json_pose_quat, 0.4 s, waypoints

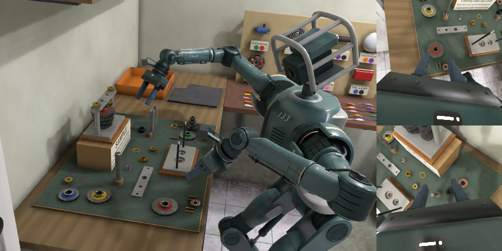R 566 -345 180, 49 35 -80, 58 -81 0, 56. L 425 190 188, 52 -39 -76, -59 -81 0, 46. Base. Camera 608 1103 825, -15 -87 -46, -99 13 8
{"right": {"position": [0.566, -0.345, 0.180], "rotation": [0.096, -0.902, -0.291, -0.304], "gripper": 0.056}, "left": {"position": [0.425, 0.190, 0.188], "rotation": [0.111, 0.891, -0.292, 0.330], "gripper": 0.046}, "base": [0.000, 0.000, 0.000]}

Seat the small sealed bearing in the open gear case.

{"right": {"position": [0.626, -0.404, 0.104], "rotation": [0.127, -0.856, -0.429, -0.260]}, "left": {"position": [0.416, 0.171, 0.150], "rotation": [0.160, 0.826, -0.459, 0.284]}}
